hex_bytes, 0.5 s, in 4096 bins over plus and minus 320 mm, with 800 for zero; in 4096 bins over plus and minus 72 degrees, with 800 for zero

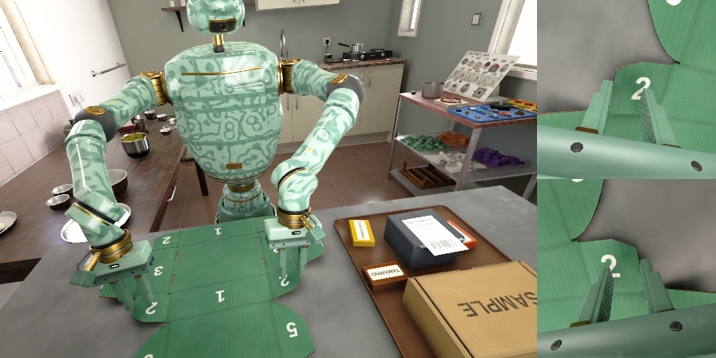R -305 477 359, 13 98 -16, -98 10 -19, 30. L 17 475 417, -7 98 -20, -98 -10 -18, 30. Base. Camera 509, -4 50 87, 100 7 0

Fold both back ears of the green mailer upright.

82877A71C86F7FE818BAF82888371E78D80F7E8BA6800800800
